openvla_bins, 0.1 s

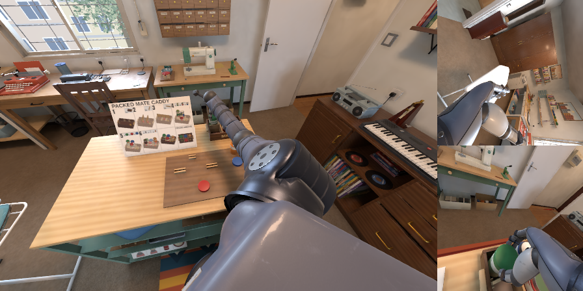R -32 -194 942, -16 59 79, 50 -64 58, 51, tips 15 12 124, 24 79 125, 7 78 125, -10 43 56, -22 42 51. L -607 129 19, -67 -65 36, 71 -70 7, 96, tips 15 12 123, 21 -106 124, 4 -106 125, -13 -107 122, -28 -104 102. Base. Head -57 47. Camera 675, 0 -68 -74

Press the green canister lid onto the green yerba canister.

128 130 130 128 128 128 95 128 128 128 128 128 128 128 128 128 128 128 128 128 128 128 128 128 128 128 128 128 255 128 128 128 128 128 128 128 128 128 128 128 128 128 128 128 128 128 128 128 128
